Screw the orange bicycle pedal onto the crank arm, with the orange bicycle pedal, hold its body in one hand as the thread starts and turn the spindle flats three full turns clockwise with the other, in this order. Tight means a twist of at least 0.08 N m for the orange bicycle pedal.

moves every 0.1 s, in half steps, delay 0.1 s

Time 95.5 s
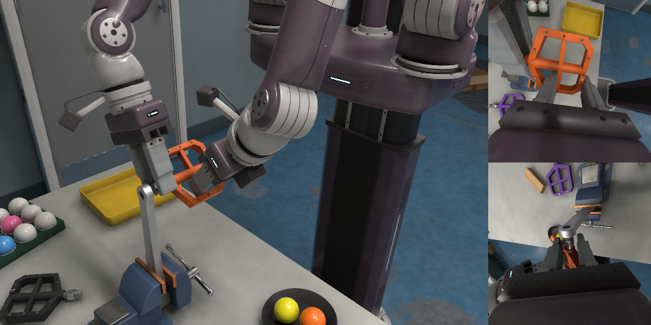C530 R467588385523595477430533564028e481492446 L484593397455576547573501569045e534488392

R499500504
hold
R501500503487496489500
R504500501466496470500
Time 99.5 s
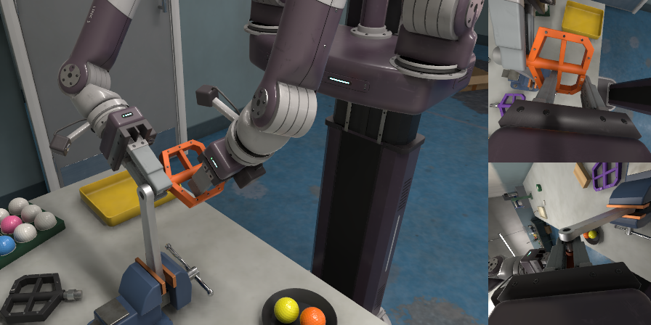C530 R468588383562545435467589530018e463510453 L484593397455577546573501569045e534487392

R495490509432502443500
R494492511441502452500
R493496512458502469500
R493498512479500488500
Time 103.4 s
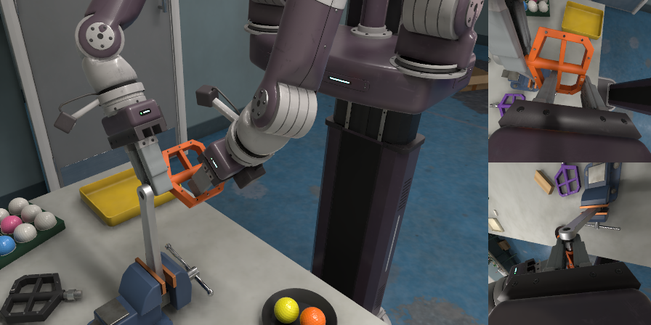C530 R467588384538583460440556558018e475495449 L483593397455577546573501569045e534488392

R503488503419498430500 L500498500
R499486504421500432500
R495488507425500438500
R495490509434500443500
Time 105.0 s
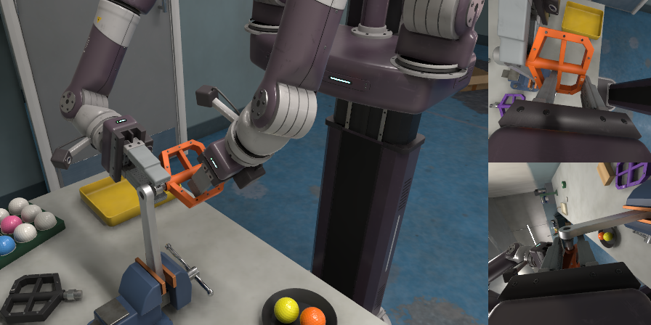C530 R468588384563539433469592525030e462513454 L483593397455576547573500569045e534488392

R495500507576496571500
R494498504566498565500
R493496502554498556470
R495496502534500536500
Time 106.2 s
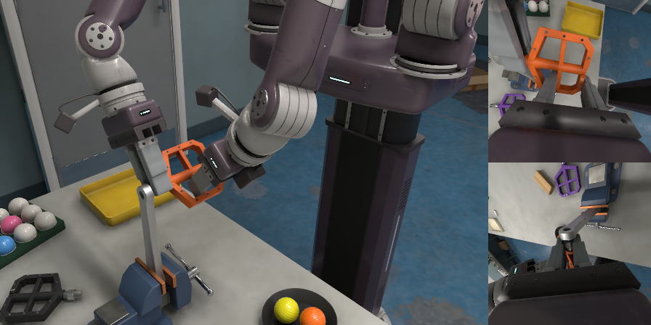C530 R467588384538583459440556558018e475495449 L483593397455577546573501569045e534488392

R503488503419498430500
R500486504421500432500
R495488507425500438500
R495490509433500445500
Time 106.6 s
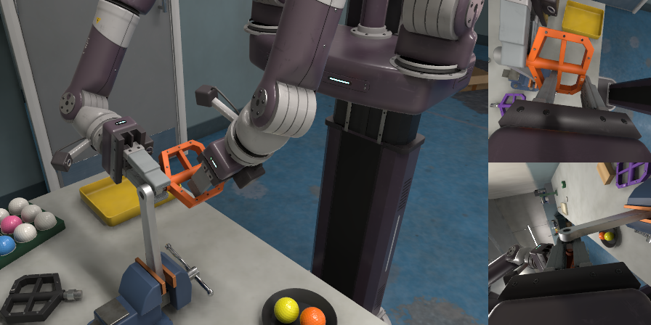C530 R468587383567521429483598513019e460522454 L483593397456577546573501569045e534487393

R495494509444502456500
R496496511465502474500
L500498500
R496500511
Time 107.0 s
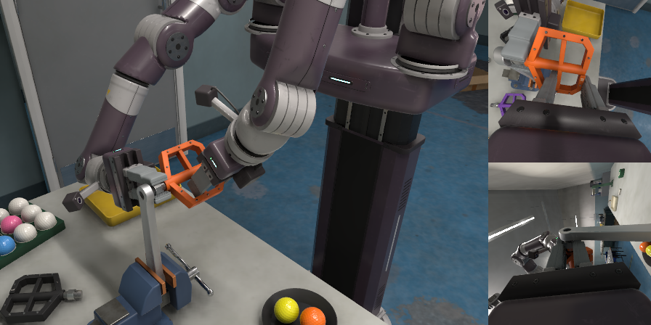C530 R468586383566472430517596477019e462551455 L483593397456577546573501569045e533487392

hold
hold
R499498504500500500500
hold
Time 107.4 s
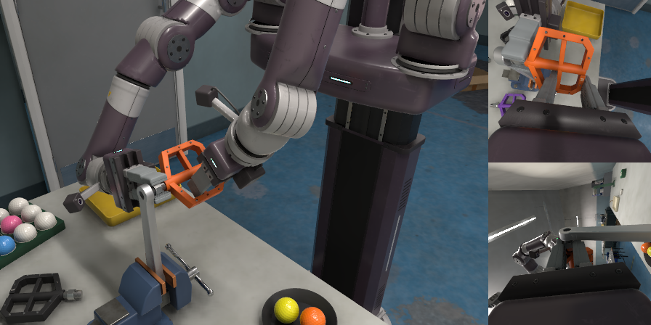C530 R468586383565471430517596477018e462551455 L483593397456577546573501569045e533488392

hold
R499498504
R501498503500500500500
hold
hold
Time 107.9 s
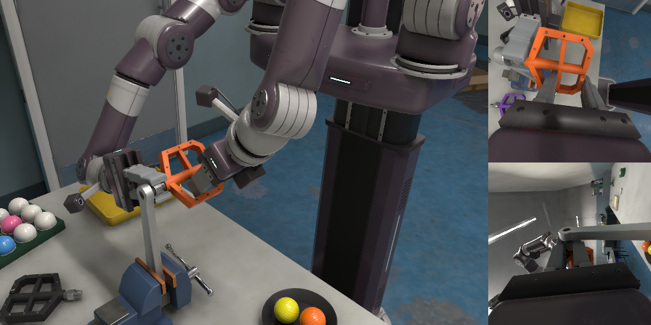C530 R468586383565472430518596478018e462551455 L483593397455576546573501569045e534488392

hold
R501498503497500501515
R501498503497500501512
hold
hold
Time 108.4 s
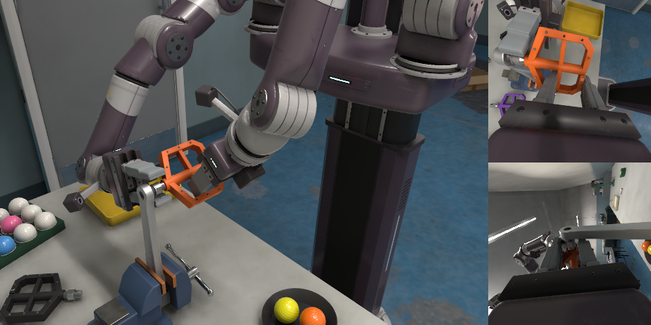C530 R468586383565472430518596478030e461551455 L483593397455577546573501569045e534488392

R500498500500500504500
R499498504512500519500
R495500507533500538500
R496502505554498554500
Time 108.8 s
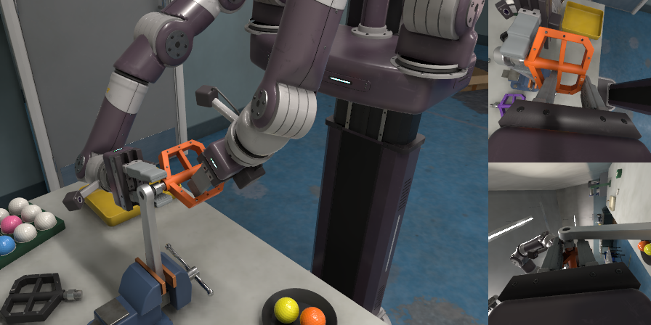C530 R468586383567478429512597481030e461547455 L483593397455576547573500569045e534488392

R500504504568496564500
R503506503577496573500
R500506506582496577500
R497502508581496575500
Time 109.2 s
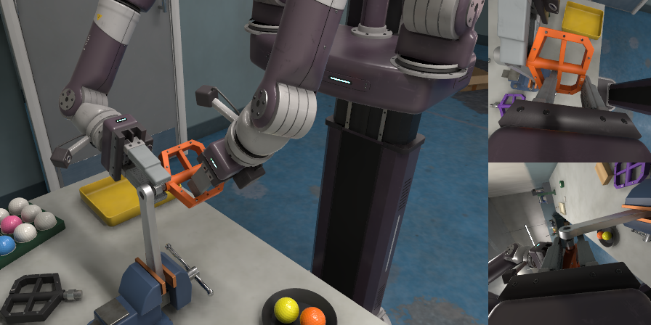C530 R468588384563542434468591526030e463512454 L483593397455576547573500569045e534488392

R495500507576498571500
R494498504564498564500
R493498502551498553470
R493498502531500533500
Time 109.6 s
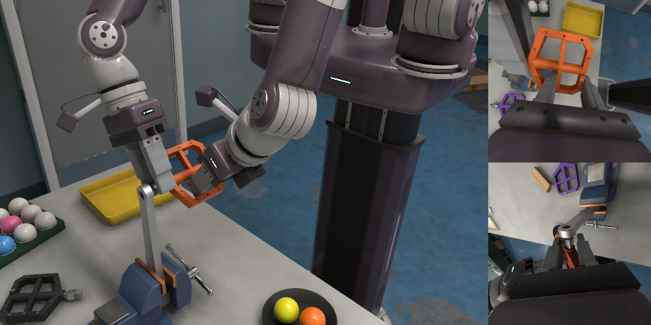C530 R467588385528592472433540562030e479493447 L483593397455576547573500569045e533488392

hold
hold
R502502505497496497500
R505502504475496476500
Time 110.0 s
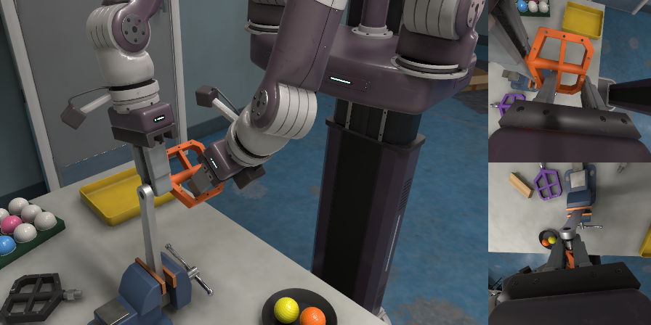C530 R467587384515598484430522568018e483492444 L483593397455576546573501569045e533488392

R508502503449496453500
R508498503438496443500
R506494502442496449500
R502492505464496472500
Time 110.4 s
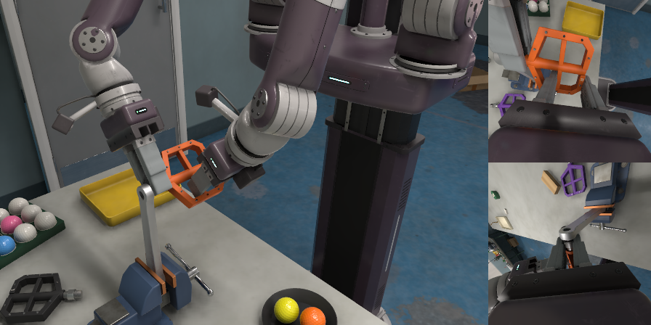C530 R467588384542578455443562554018e473496450 L483593397455577546573501569045e534488392

R500492506486496491500
hold
hold
L501498503
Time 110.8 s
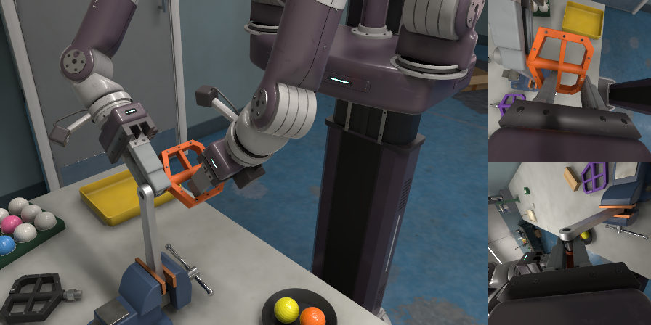C530 R467588383552565444453576544018e468501452 L483593397455577546573501569045e534488392

hold
R500494506496496500500
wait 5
L501498503500498500514
L500498504500500500510
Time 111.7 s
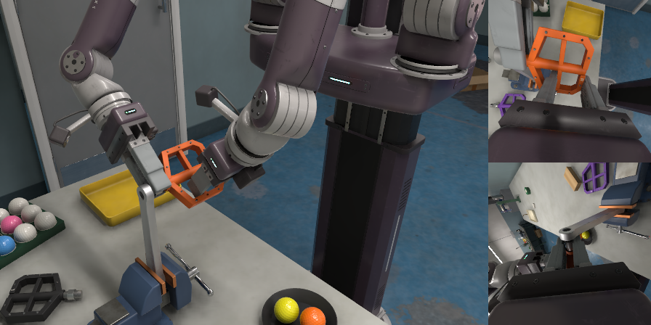C530 R467588383552564444453576544018e468502453 L483593397455577546573501569045e534487392

L500498504500500500460
L502496501500500500460
L503492497500500500490
L507486492500500500490
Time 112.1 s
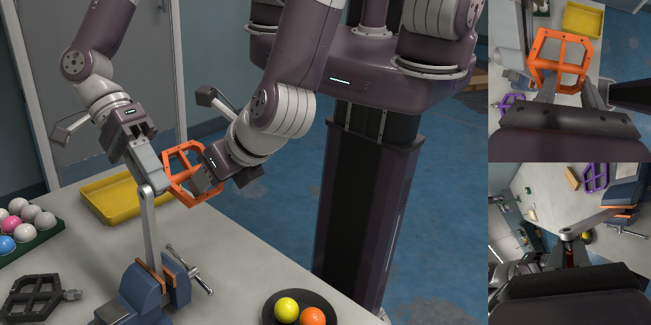C530 R467588383552564444453577544018e468502453 L483593397456577546573501569045e534487393

L511478487500500500510
L517468483
L520470486
L521464484
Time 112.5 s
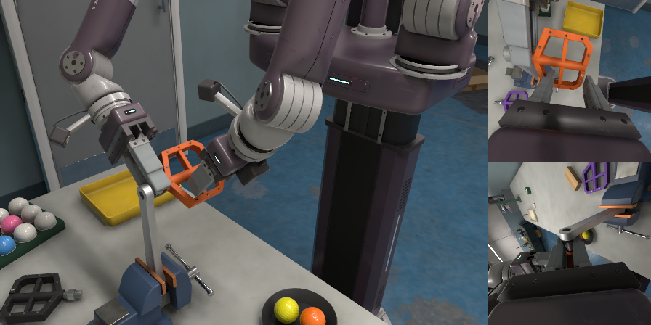C530 R467588383552564444453577544018e468502453 L485589394456577546573501569055e536485392

L525454479
L537452486
L551456502
L552464515
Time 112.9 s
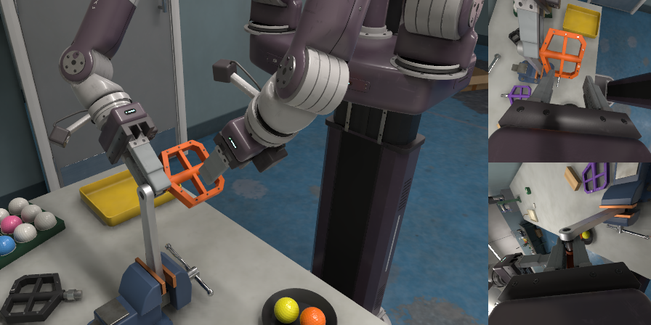C530 R467588383553564444453577544018e468502453 L491581390456577546572501569055e543478392

L546472519
L530484516
L513494511
hold
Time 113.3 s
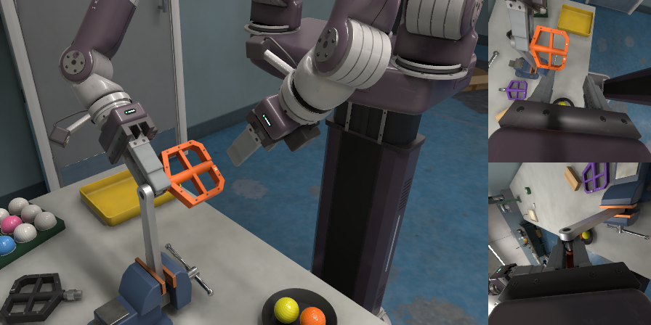C530 R467588383552564444453577544018e468502453 L501575392455577546572501569055e549472395

L500498504
R500498504500500500500
hold
hold
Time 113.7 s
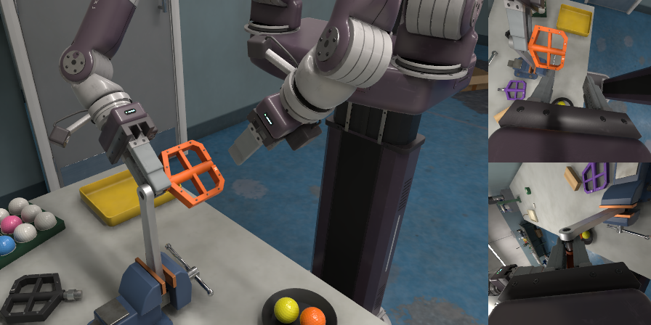C530 R467588383552564444454577544018e468502452 L501575392456577546573500569055e549472395

hold
hold
R501498503500500500500
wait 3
R501498503500500500519
hold
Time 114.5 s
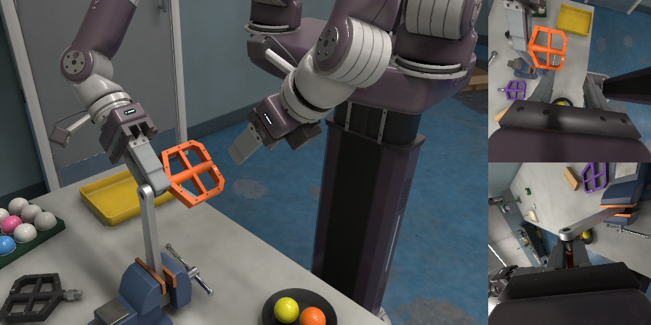C530 R467588383552564444454577545018e468502452 L501575393456577546573500569055e549472395

hold
hold
R503498503508500507500
R507500511544514519500
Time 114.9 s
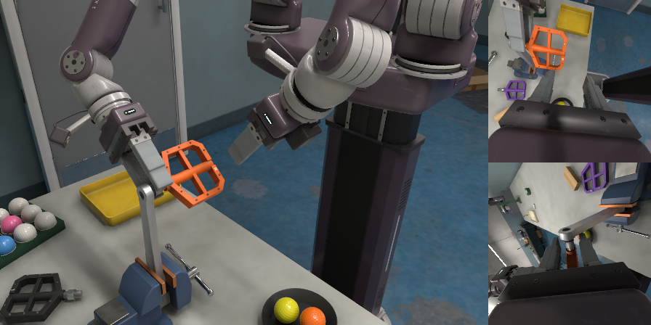C530 R467588383552564444454577545037e468502452 L501575393456577546573500569055e549472395

R508500518575530532500
R507498515579530546500
R502496507563520549500
R499498502536512530500
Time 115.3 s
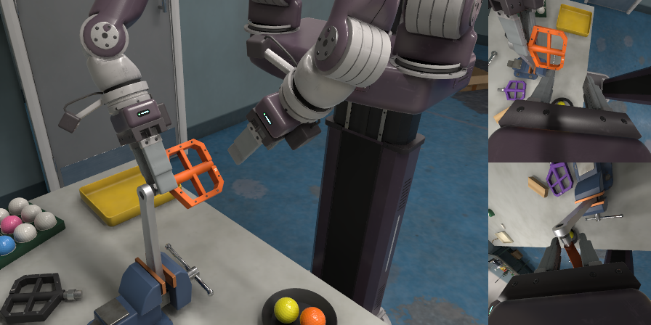C530 R468588386528592471452539578037e479491448 L501575393456577546573500569055e549472395

R497498501513504511463
R497498503501500503500
hold
hold
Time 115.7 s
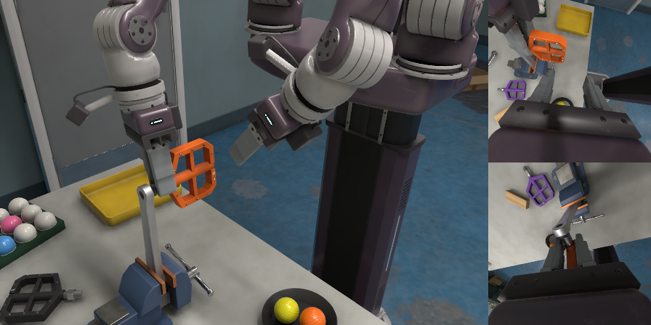C530 R468588386515598485451520585025e484491444 L501575392456577546573500569055e549472395

R501498503495504496500
R504498501480506480500
R504498501465508463500
R504496501457510454500
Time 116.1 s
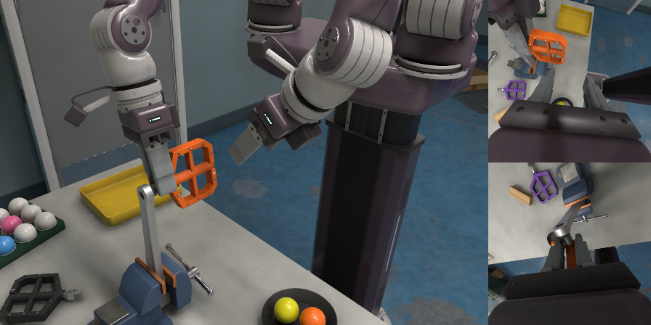C530 R468588386522595478450530581024e482491446 L501575393456577546573500569055e549472395

R504496500455512449500
R504494500449512443500
R504492500443512436500
R503492499442510432500
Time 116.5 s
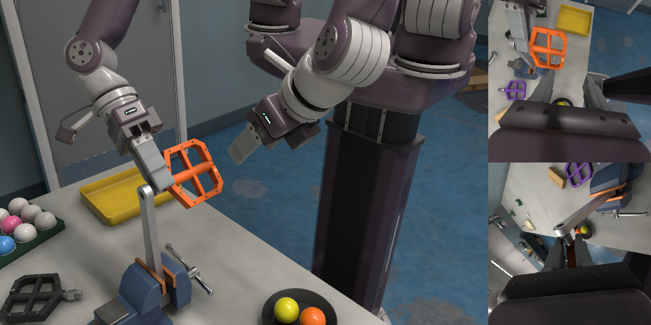C530 R469588385553565446469574560024e468500452 L501575393456577546573500569055e549472395

R502490501444508432500
R502490501449508436500
R501490503455506443500
R499492502461504449500
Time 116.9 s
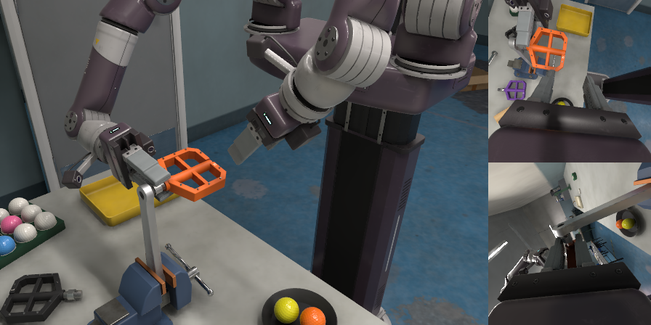C530 R469587385570505429511598518024e458529455 L501575392456577546573500569055e550472395

R500492504471502457500
R500494504488502474500
R500496504500502487515
R500496504505502491514
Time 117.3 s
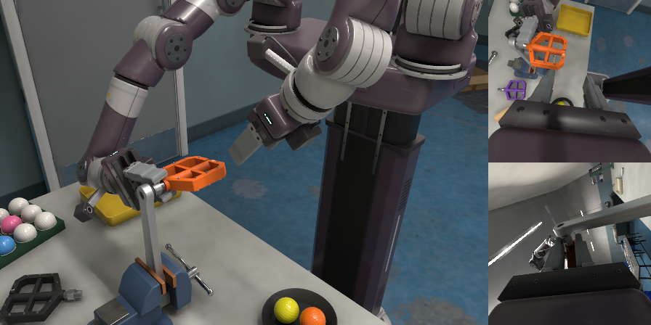C530 R469586385567470432535593493024e461551455 L501575392456577546573500569055e550472395

hold
hold
R500500500509500503500
R501500498527500521500
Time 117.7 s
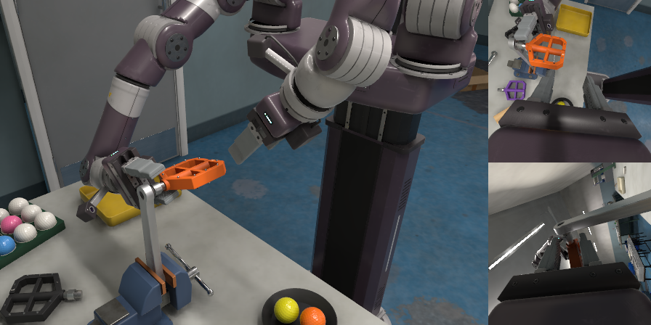C530 R469586385566469431538592494038e461551455 L501575393456577546573500569055e549472395

R503500499545498540500
R504500501560498556500
R504502501571498567500
R505504504579496574500
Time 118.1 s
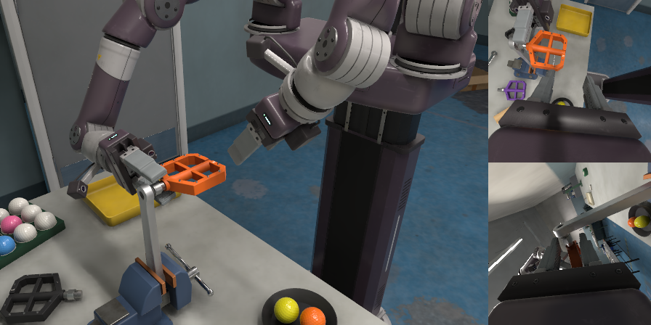C530 R469587385568508427513597523038e459527455 L501575393456577547573500569055e549472395

R502506505583494576500
R500504506579496574500
R496500505572496570500
R494498504562498562500
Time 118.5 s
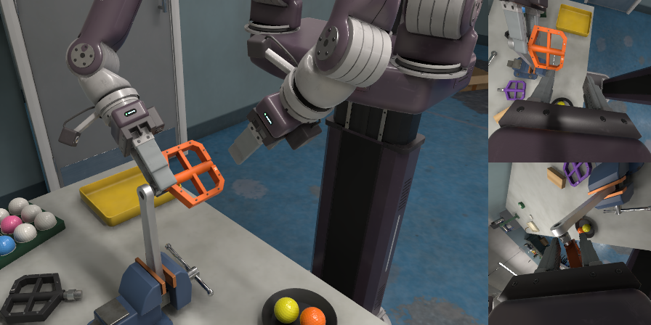C530 R469588386545576454467562571038e472496451 L501575393456577546573500569055e549472395

R493496502548500550500
R494496500526500529500
R497498501511500510462
R499498504503498503500
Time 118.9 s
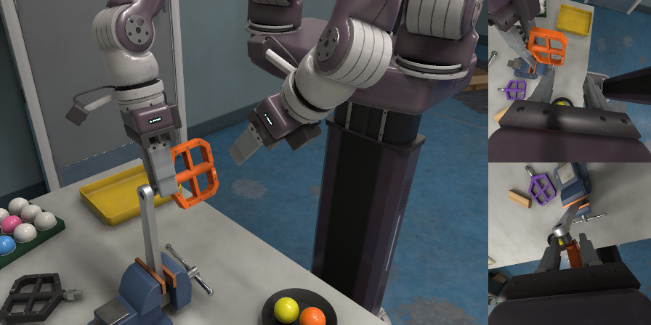C530 R468588386516597484453522585038e484491445 L501575392456577546573500569055e549472395

hold
hold
R501498503493504495500
R504498501480506480500
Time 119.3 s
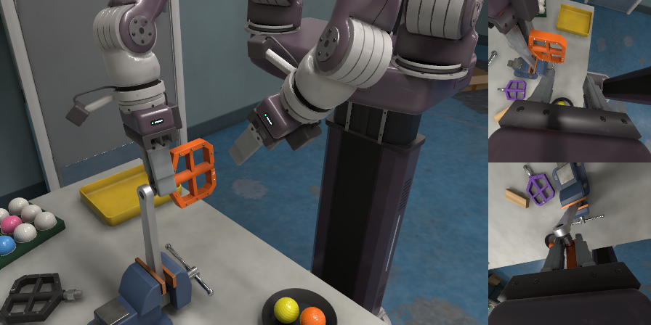C530 R468588386515598485450520584024e484491444 L501575392456577546573500569055e549472395

R504498501466508464500
R504496501457512454500
R504496500453512448500
R504494500447512442500
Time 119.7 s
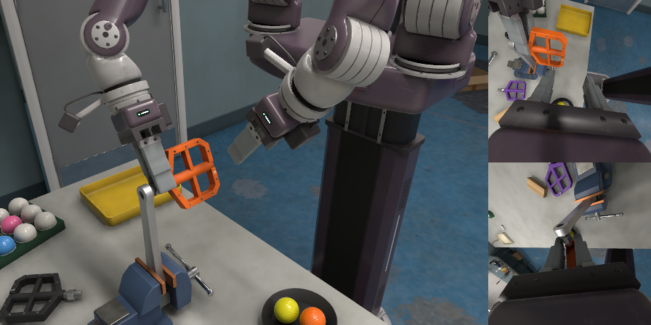C530 R469588386537585463456552574024e476493449 L501575393456577546573500569055e549472395

R504492500443512436500
R503490499442510432500
R502490501444508432500
R502490501449508436500
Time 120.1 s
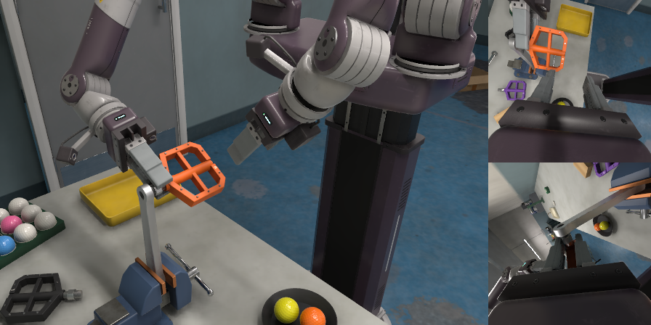C530 R469587385566536434489591539024e462513454 L501575393456577546573500569055e549472395

R501490503455506443500
R499492504461504449500
R499492504471502457500
R500494504486502474500
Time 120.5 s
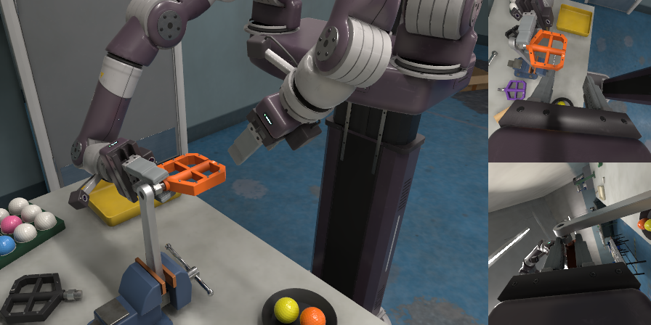C530 R469586385569481430527596501024e460544455 L501575392456577546573500569055e550472395

hold
hold
R500496504507500492515
R500496504508500490514
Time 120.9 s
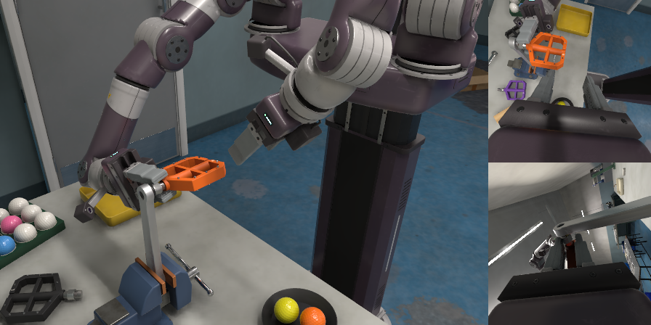C530 R469586385567470432535593492024e461552455 L501575392456577546573500569055e549472395

hold
R500498500517500511500
R501500498537500533500
R503500499554500550500
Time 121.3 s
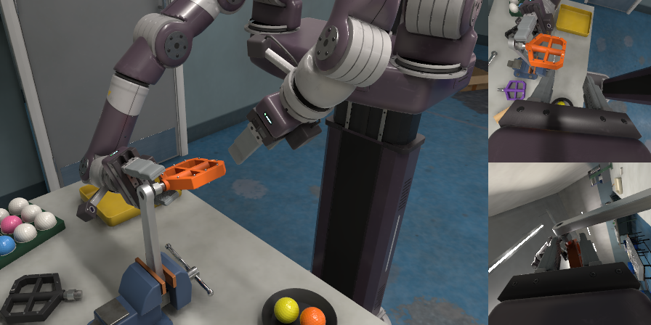C530 R469586385567475430534594499038e460547455 L501575393456577546573500569055e549472395

R504502501565498560500
R503504503575496568500
R502506505583494576500
R502504505582496577500
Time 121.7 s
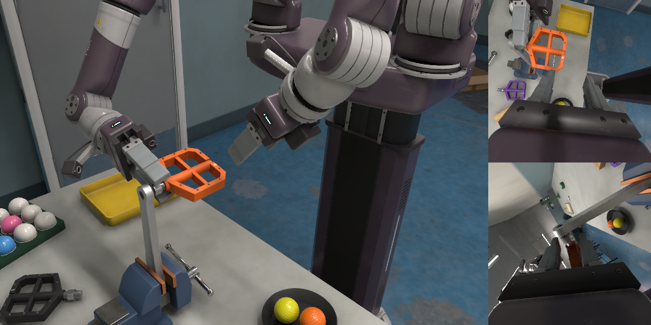C530 R469587385564536432495590543038e462513455 L501575393456577546573500569055e549472395

R498502506577496573500
R494498504567496566500
R493496502558498558500
R494496500537500539500
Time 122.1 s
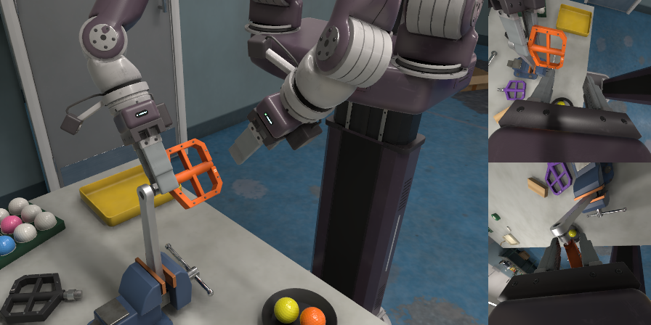C530 R469588386531590470457542580038e478492448 L501575393456577546573500569055e549472395

R496496500515500518463
hold
hold
hold
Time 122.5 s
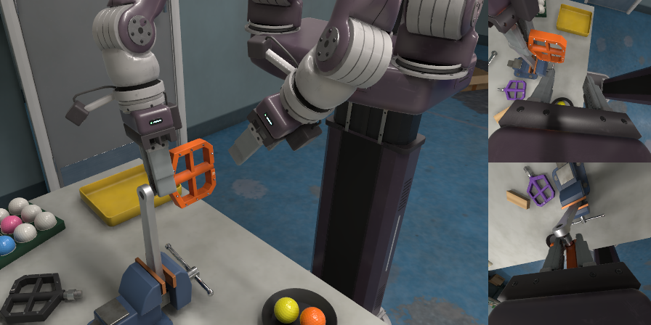C530 R468588386515598485452521585025e484491444 L501575392456577546573500569055e549472395

hold
R501498503489504490500
R504498501472506472500
R506498502460508458500
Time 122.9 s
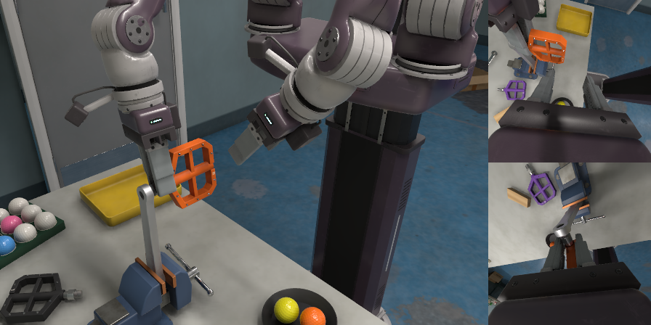C530 R468588386518597481450526582024e483491445 L501575392456577546573500569055e549472395

R506496502456512452500
R506496500451512443500
R504494500445510435500
R504492500444510432500
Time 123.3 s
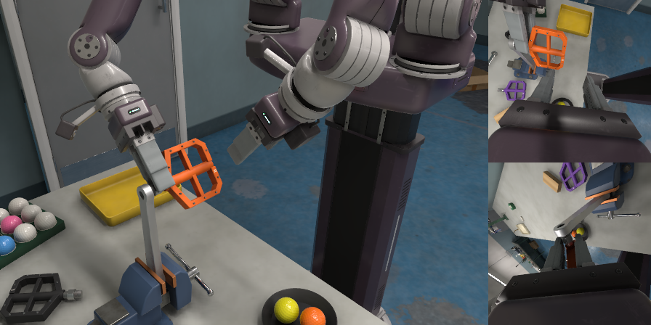C530 R469588385549571450465569564023e470498452 L501575393456577546573500569055e549472395

R503490499442510432500
R502490501445508435500
R500490500452506440500
R499492502458504446500
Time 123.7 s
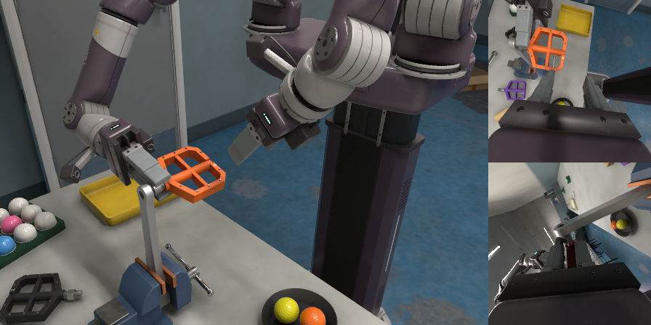C530 R469587385570512429506597522024e459526455 L501575393456577546573500569055e550472395

R499492504465504451500
R500494504479502464500
R500496504496502482514
hold
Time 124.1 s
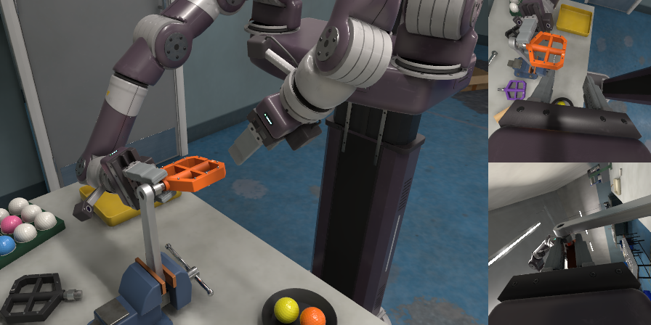C530 R469586385567470432535593493024e461552455 L501575392456577546573500569055e550472395

hold
hold
hold
R501500498517500513500
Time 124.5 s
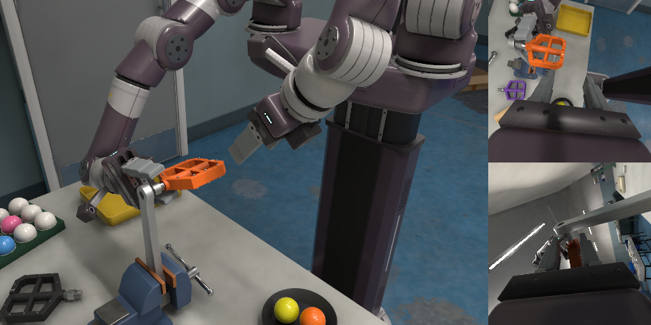C530 R469586385566469431538592495038e461551455 L501575393456577546573500569055e549472395

R501500498537500533500
R503500499554500550500
R504502501564498562500
R505502504574496570500
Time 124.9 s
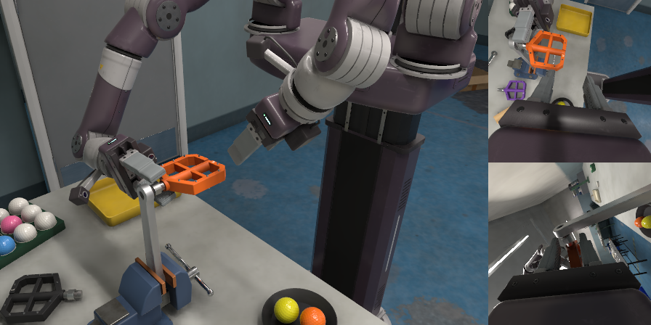C530 R469587384568500427519597517038e459532455 L501575392456577546573500569055e549472395

R504504506583494576500
R500504506583494576500
R496502505577496573500
R494500504567498567500
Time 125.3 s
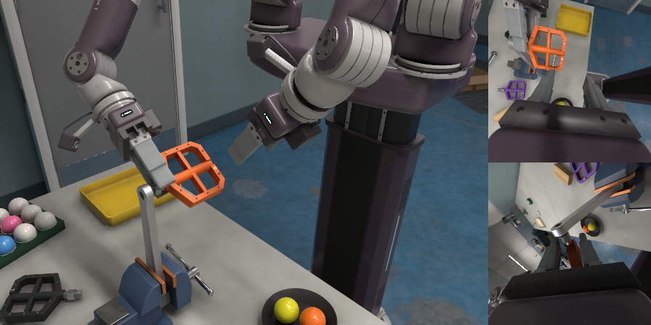C530 R469588386550570449472569567038e470499452 L501575393456577546573500569055e549472395

R493496502556498557500
R493494502537498539500
R496496500516500519462
hold
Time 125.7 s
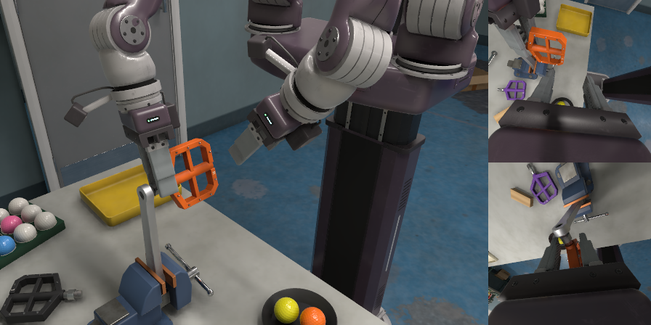C530 R468588386517597483453523585038e483491445 L501575392456577546573500569055e549472395

hold
hold
hold
R501500503488506487500
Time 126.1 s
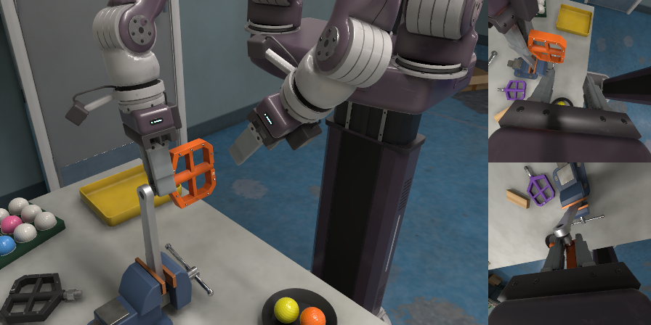C530 R468588386514598485450521584024e484491444 L501575393456577546573500569055e549472395

R504500501473508471500
R504498500462510458500
R506498500457510450500
R507496498451510443500
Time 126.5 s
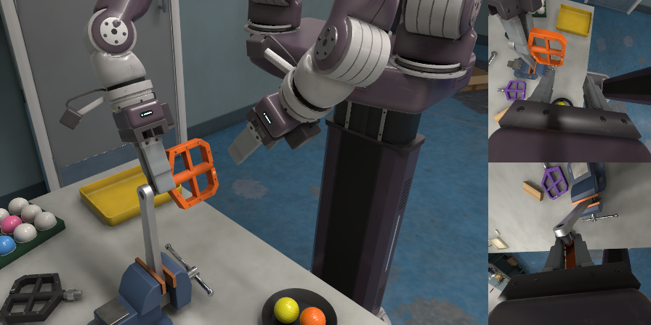C530 R468588386532588466454546576022e478492449 L501575393456577546573500569055e549472395

R505494498445510437500
R505492498441510433500
R503490499441510433500
R503490499445508435500
